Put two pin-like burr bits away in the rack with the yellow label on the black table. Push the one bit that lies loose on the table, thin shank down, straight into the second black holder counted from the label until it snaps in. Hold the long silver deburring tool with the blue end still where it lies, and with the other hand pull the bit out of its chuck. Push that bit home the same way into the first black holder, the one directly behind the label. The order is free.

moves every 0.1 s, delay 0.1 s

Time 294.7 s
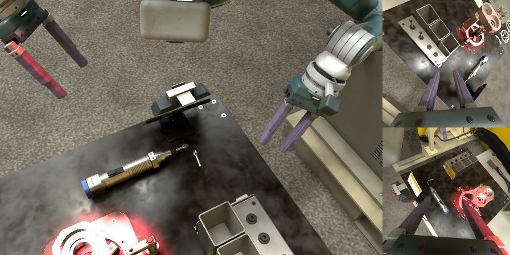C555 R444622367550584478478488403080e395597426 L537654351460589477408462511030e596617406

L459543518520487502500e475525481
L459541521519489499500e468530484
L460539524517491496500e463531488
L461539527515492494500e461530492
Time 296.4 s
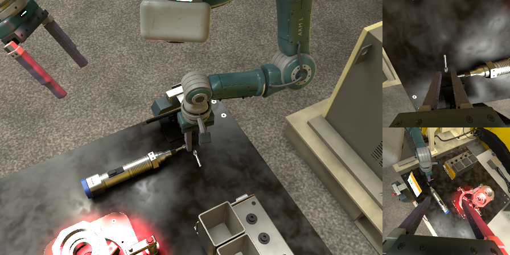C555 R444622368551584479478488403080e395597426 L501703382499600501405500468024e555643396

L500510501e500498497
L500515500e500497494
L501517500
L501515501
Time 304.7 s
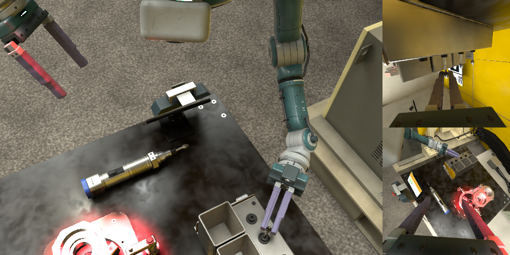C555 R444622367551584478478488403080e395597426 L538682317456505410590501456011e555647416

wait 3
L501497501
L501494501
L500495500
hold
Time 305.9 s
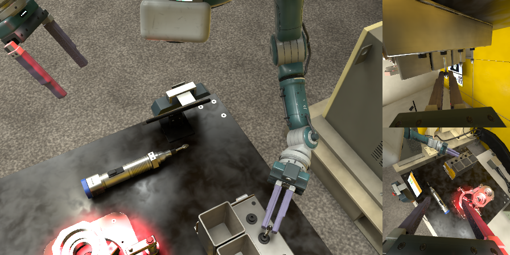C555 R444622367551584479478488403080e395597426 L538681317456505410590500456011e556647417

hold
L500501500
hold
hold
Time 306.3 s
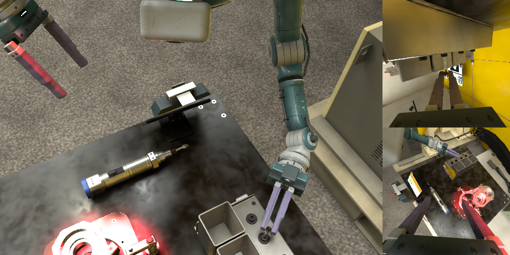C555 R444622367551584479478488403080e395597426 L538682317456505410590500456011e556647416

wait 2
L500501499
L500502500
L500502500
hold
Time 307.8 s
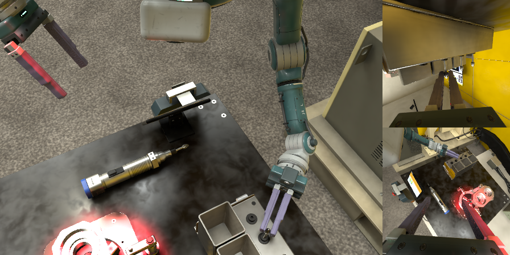C555 R444622367551584478478488403080e395597426 L538684317456503410590500456011e555647413

hold
hold
L500511504
L500512504
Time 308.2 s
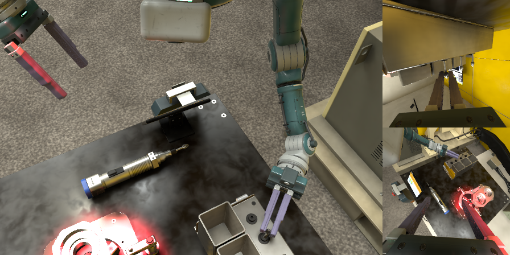C555 R444622367551584478478488403080e395597426 L538684317456502410590500456010e554647413

hold
hold
hold
L501504502
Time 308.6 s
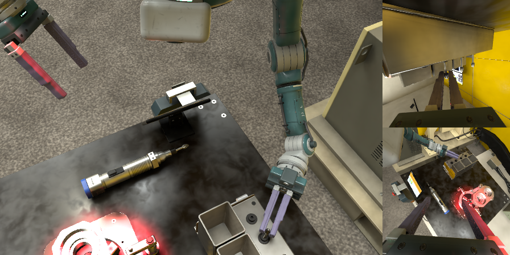C555 R444622367551584478478488403080e395597426 L538684317456502410590500456011e554647412

L501499500
L501498500
L501497500
hold
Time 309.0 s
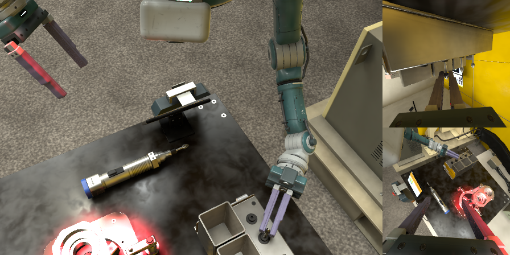C555 R444622368550584479478488403080e395597426 L538685317456506410590500456011e555647414

hold
R504512495500497499470 L501498500499500500510
R509526490499493498500 L501497500499500500507
R514542486499489497500 L502492503499501498500
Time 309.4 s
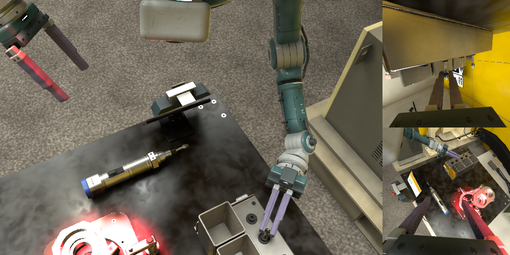C555 R445625366552583480481488403080e395597426 L538685317456506410590500456011e555647414

R517553485499487498500 L503485507498503495505
R518560489498486499500 L499481515498506487500
R517563493497486499500 L490477521497511479500e525492530
R516563499497486500500 L481481526495516471500
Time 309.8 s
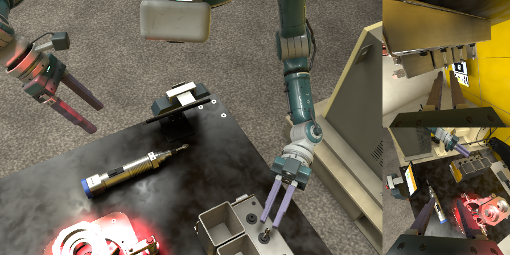C555 R452647361558581489500487401050e401607420 L537678321452511413586487451016e559646420

R516563503497486502500 L476487528492520466500
R516563508496485503500 L474493528490524465500
R516564513496484503500 L475497527489526466500
R516562518496484503500 L476501526488528469500
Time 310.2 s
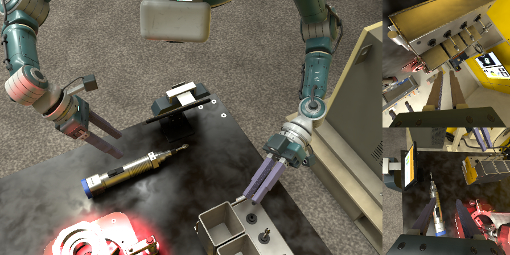C555 R459674363558582499521483404050e409618417 L528673333437529428552446434016e575639428

R515559521496484504500 L475503527488530470500
R511548519496487503500 L476506528487532472500e520484480
R508533514497490502500 L477507528486533474500
R503517508498494502500 L477509527485534477500
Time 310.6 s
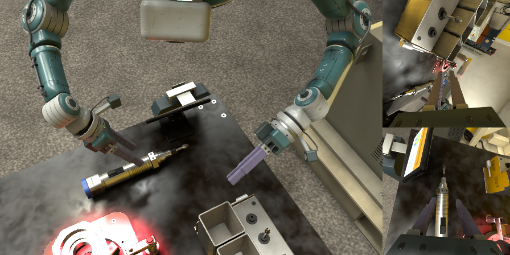C555 R465696371554584506542479411050e417627418 L518675344427547450494423436016e587630421

L478511527484536479500
R499501500 L479513528485537483500
L478515529485538485500
L479517528485539488500
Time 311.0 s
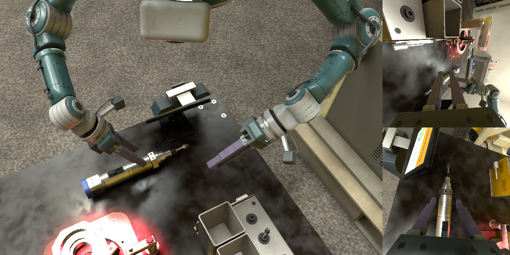C555 R465699372553585507545479413050e418628418 L509680356424561478445421471016e589628411

L479519528485540490500
L479521528485541493500
L480523528486541496500
L480527528487542499500
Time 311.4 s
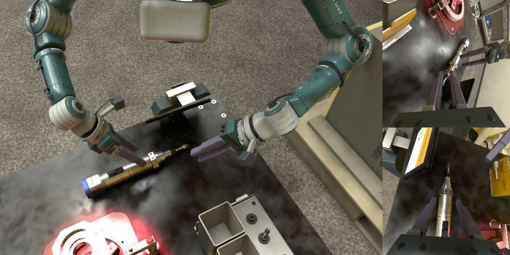C555 R465699372553585507545479413050e418628418 L500689367428569507434429525016e583632402

L481528527488541501500
L485525522490534503500
L490519516493524502500
L495511509496513501500
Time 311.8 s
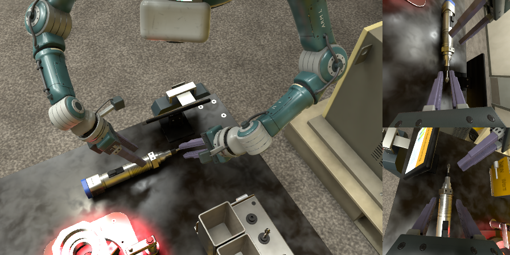C555 R465699372553585507545479413050e418628418 L493699378437571532460435564016e570637394

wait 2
L500500500500500500500
L500500500
hold
R500501500 L500501501
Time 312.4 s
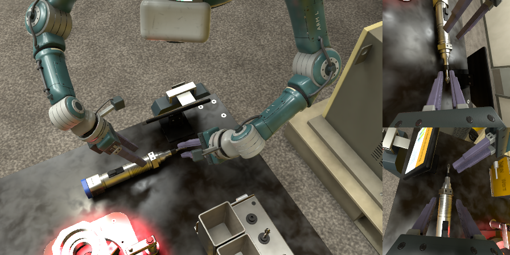C555 R465699372553585507545479413050e418628418 L492701379439571535465436569016e566638393

R501504499 L498504503
R501509498 L496508506501500500500
R501513498 L495511509
R501515498 L496512510
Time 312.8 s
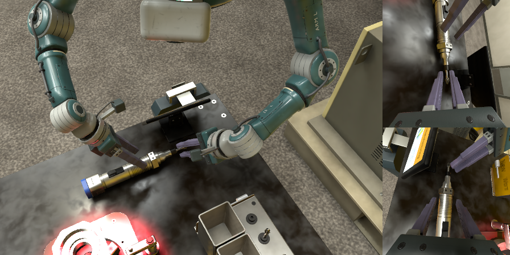C555 R465701372553585507545479413050e420629417 L491704381439571536465436568016e565639393

R502516497500501500500 L496510508
R501514497 L498506504
R501511498
R500506499
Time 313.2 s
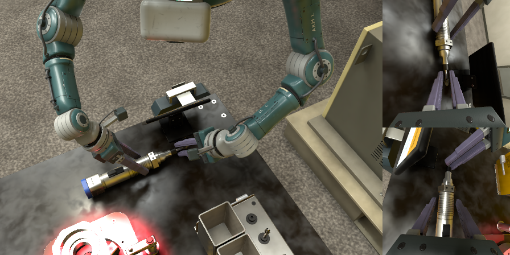C555 R466707371553584507544479413050e424631415 L489707383439571536465436568016e563640395

R500503499
L500500500501500500500
hold
hold
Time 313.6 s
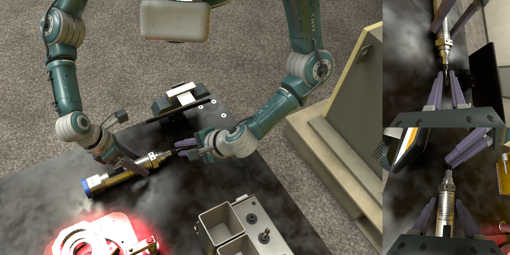C555 R466708371553585507544479413050e426631415 L489707383439571536465435568016e563640395

R500500500500500500460
R500500500501500500460
R500500500501500500460
hold
R500499500500500500460
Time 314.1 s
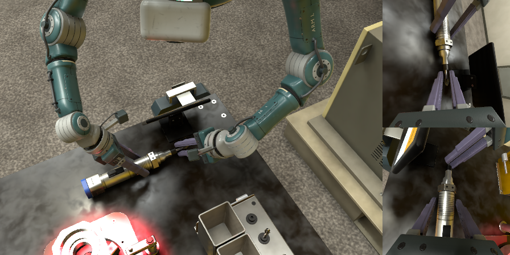C555 R466708370553585507544480413048e426631414 L489707383439571536465435568016e563640395

R500499500500500500461
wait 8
L500500500500500500484
hold
hold
hold
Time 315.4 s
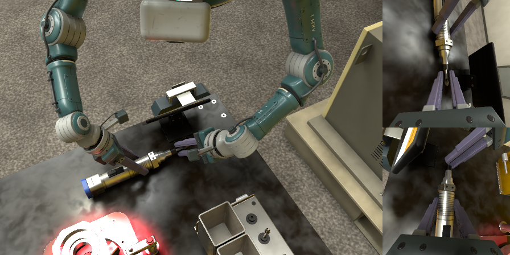C555 R466708371553585507544480413038e426631414 L489707383439571536465435568016e563640395

hold
hold
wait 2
R499499499 L502500501
R498499498 L504500502
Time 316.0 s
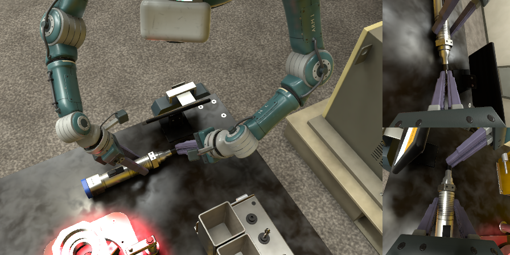C555 R466708371553585507544480413038e426631414 L489707383439571536465435568005e563640395

R497499498 L506500503
R495499497 L508500505
R495499497 L511501506
L513501507
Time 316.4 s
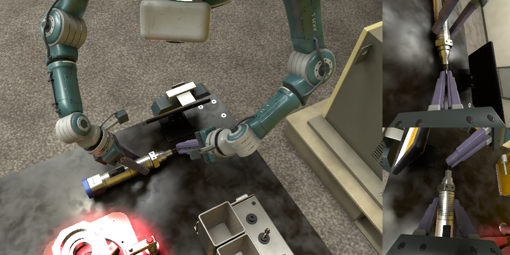C555 R467708371554584508545480413038e427631414 L490707384438570535465435568005e564640396

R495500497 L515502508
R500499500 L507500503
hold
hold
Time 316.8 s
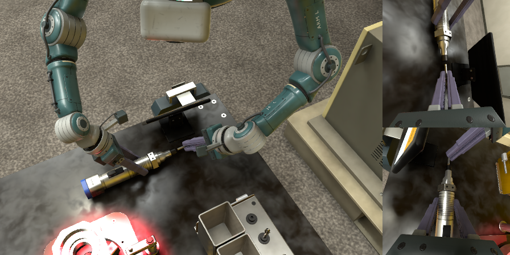C555 R466708370553585507544480413038e426631414 L494707386439571536465435568004e568639397

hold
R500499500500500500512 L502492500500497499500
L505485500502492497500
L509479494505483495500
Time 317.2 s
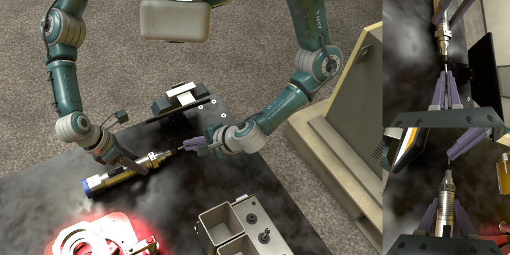C555 R466708371553585507544480413038e426631414 L495706386439571535464435567005e569639397

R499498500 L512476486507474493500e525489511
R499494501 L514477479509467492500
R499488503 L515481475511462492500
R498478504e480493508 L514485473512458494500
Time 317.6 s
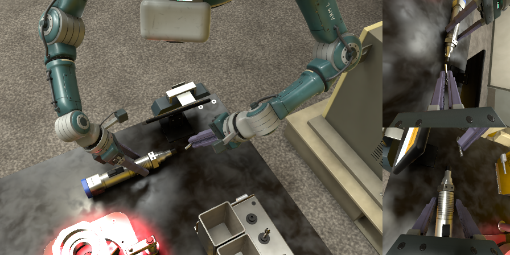C555 R466707371553585507544480413050e425631415 L500697381437575521438435545006e579634401

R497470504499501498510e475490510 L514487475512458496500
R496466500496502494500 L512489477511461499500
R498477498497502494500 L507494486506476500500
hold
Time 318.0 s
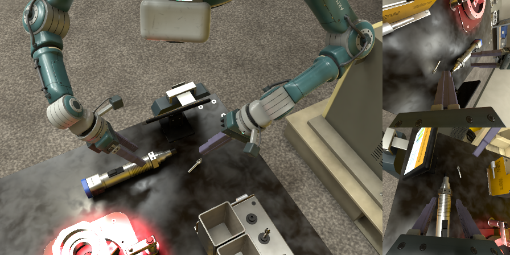C555 R465696372555583504542476413050e416627419 L506691371437577496423437492000e585631407

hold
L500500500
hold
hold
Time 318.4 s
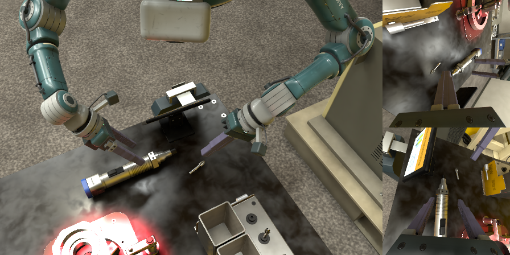C555 R465694371558582503541474413060e415627420 L506690369437577492424437485000e585631409

R499490496497502496500 L500503501493504499526
R497480493494504491500 L499507502484509498500
R496475492493505489500 L497511504474516496500
R496477492494505489500 L497513504467520494500
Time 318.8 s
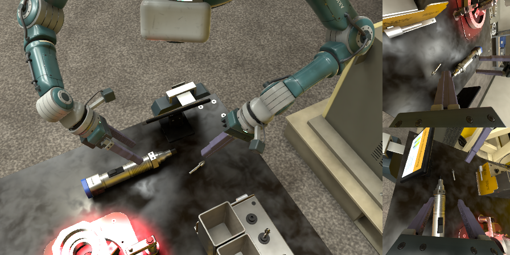C555 R464690370562578498537468413060e413627422 L506692370438577488423437496000e586631410

R498485494496504493500 L498514504463522492500
L498514505464521490500e491509530
R501499500500500499500 L498513504465520488500e483512540
L498513504467518487500e474513549
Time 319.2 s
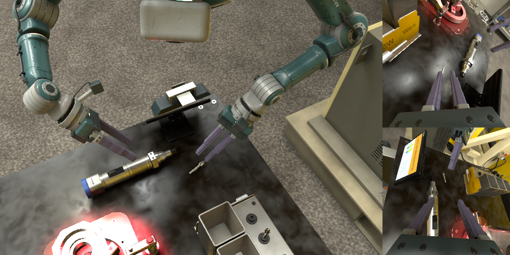C555 R463683367570571490529460413060e410626426 L505697371439573469424457548022e584633419

L499511504472515487500e471510546
L500509503479511489500e475506535
L500505501487507493500e485502519
hold
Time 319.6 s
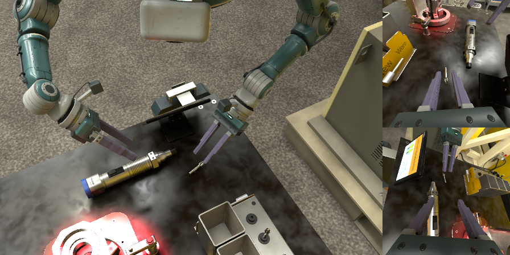C555 R463683367570571490529460413060e410626426 L504702373443568453433495574026e574637436

hold
hold
L500500500
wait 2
R500501501
hold
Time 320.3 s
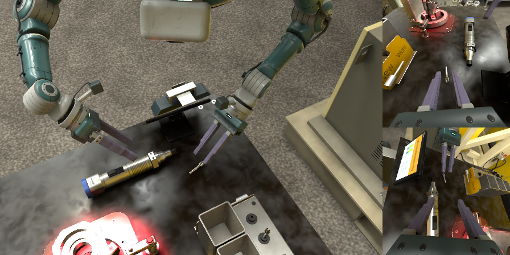C555 R463683367570571490529460413060e410626426 L504702373443567452435500576026e572637438

R500501500
hold
hold
hold
L500504500
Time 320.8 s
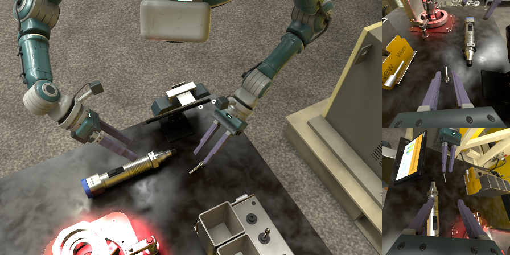C555 R463683367570571490529460413060e410626426 L504702373443567452435500576026e572637438

L500508500
L499513500e493504500
L499516500e491505499
L500515500499500500500e493504498
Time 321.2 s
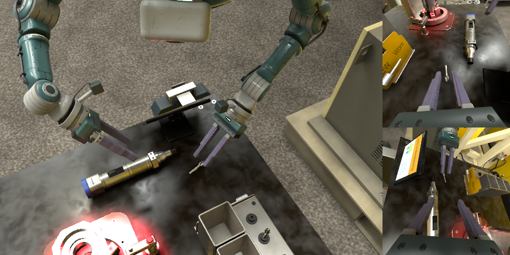C555 R463683367570571490529460413060e410626426 L504706373443567452435500576026e571638438

L501511499e495503498
L501506500e497502499
L500502500
hold
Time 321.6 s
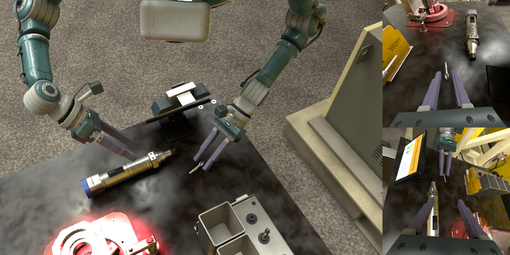C555 R463683367570571490529460413060e410626426 L504710373443566451435500576026e569640437

hold
hold
L500500500500500500474
hold
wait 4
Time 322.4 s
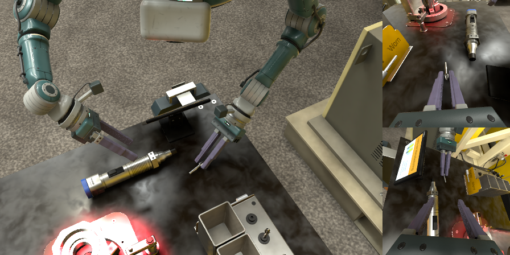C555 R463683367570571490529460413060e410626426 L504710373443566451435500576012e569640437

hold
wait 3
L500492500502499501500
L501483499503496502500e496497513
L503475496507491505500e489496521
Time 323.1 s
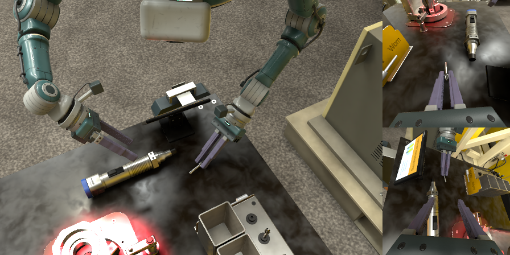C555 R463683367570571490529460413060e410626426 L504709373443566452435499576011e569640437

L505470491512485509500e486497521
R500500500 L509469484518478514500e484500514
L513473479522473517500e481504506
L514478478524470518500
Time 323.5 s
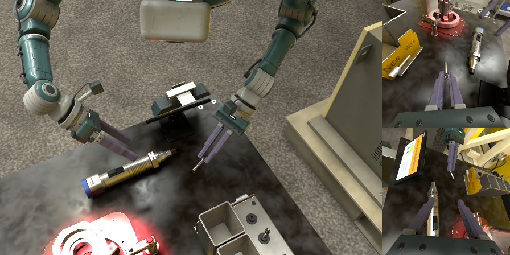C555 R463683368570571490529460413060e410626426 L506698369445568451422479559011e564639445

L514482479524469519500
L513484479524468519500e477509491
L513485479524468519500e479509486
L514486479524468518500
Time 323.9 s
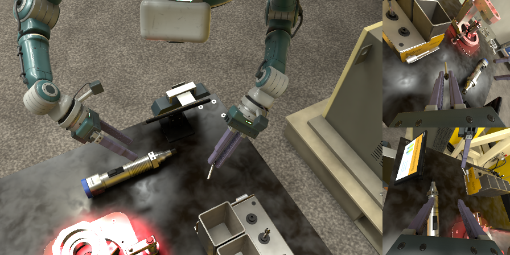C555 R463683368570571490529460413060e410626426 L512689360447570452418443508011e554642444

L514487479524467518500
L513488479523467518500
L513488479523467519500e485507476
L514490479523466519500e492506474
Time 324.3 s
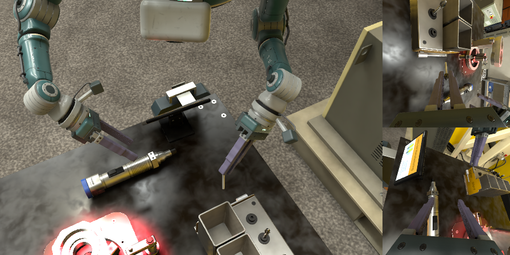C555 R463683368570571490529460413060e410626426 L518684352451573452445431453011e545645436

L514490479523466518500e494505473
L513491480522466518500e498504474
L514493480521466518500e497503474
L515494479521465518500e498501474
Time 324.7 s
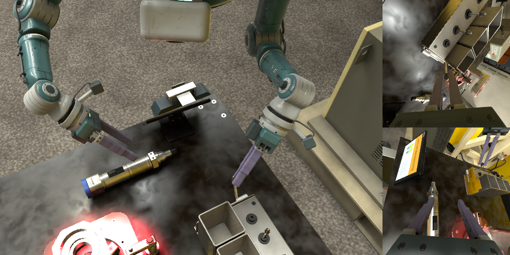C555 R463683367570571490529460413060e410626426 L523679343453575453495445417011e542648425

L513494479521465518500e502500475
L513496479521465517500e506499476
L514499481519466517500e511499479
L511504485515472514500e511499486
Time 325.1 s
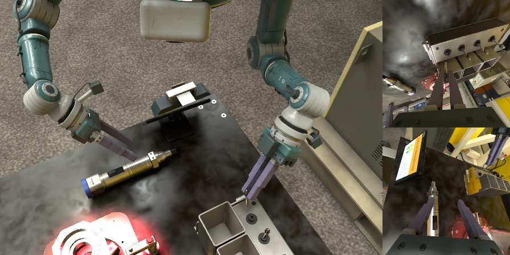C555 R463683367570571490529460413060e410626426 L529677334457578454549477416011e543648414

L508510489511480510500
L503512494506489505500
L501511498
L500506501
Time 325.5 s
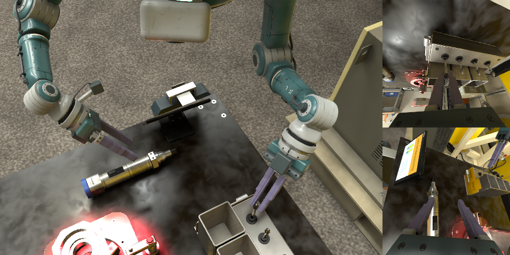C555 R463683367570571490529460413060e410626426 L533680329459579454574500433011e545647409

hold
L500500500
hold
hold
L500503500
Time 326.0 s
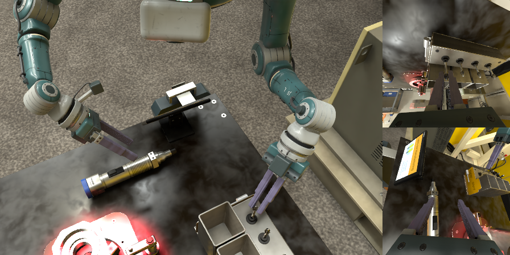C555 R463683368570571490529460413060e410626426 L533682330459579454575500434011e545647410

L500506500
hold
hold
hold
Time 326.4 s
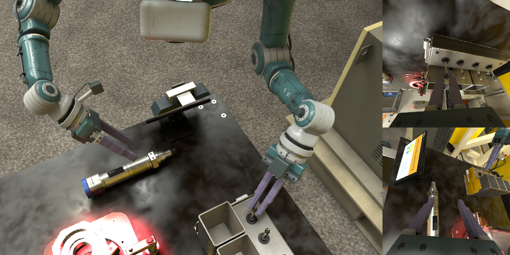C555 R463683368570571490529460413060e410626426 L533684330459579454575500433011e545647410

L500501500
L500502500
hold
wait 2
L500503500
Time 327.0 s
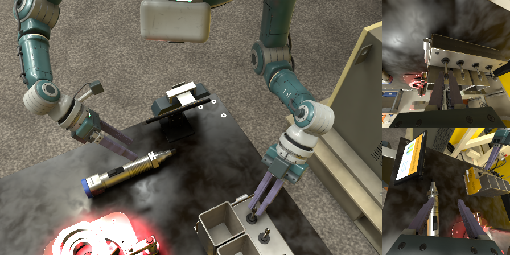C555 R463683368570571490529460413060e410626426 L533684330459579454575500433011e545647410

L500506500
L500506501
L500506501
L501508502
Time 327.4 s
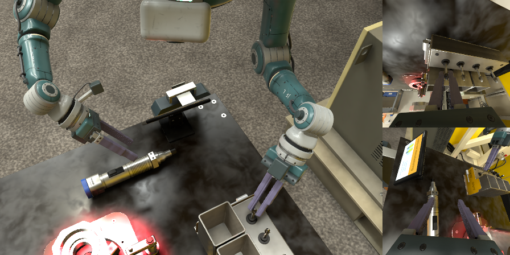C555 R463683367570571490529460413060e410626426 L533685330459579454575500433011e545647411

L501510503
L500510504
hold
hold
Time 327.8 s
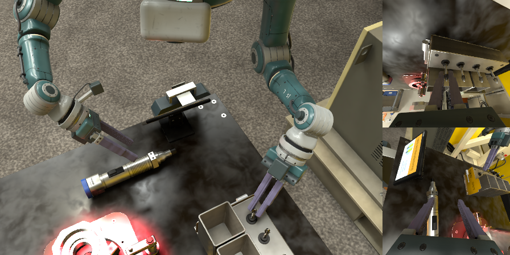C555 R463683367570571490529460413060e410626426 L533686329458578453575499433011e545648411

L500503501
L500499500
L500498500
hold
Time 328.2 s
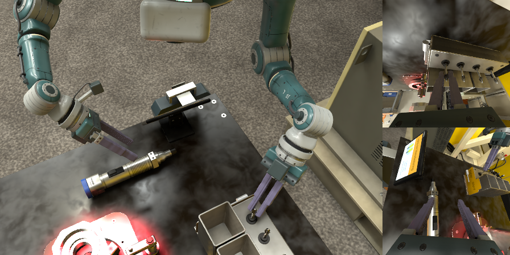C555 R463684368570571490529460413060e410627426 L533686330459579454575500433011e545648411

hold
L500498500500500501510
L500498500500500501507
L501493501
L503485501499500500540
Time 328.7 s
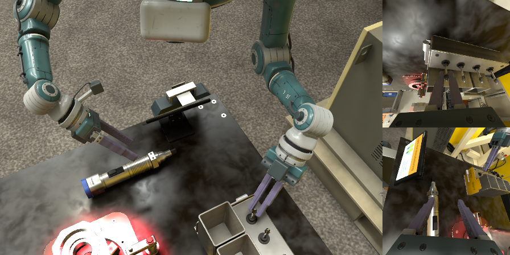C555 R463683368570571490529460413060e410626426 L533686330459579455575500434011e545648410

L509475501498500499540
L517475500498498498540
L530481490496496497540
L541488482494494495534
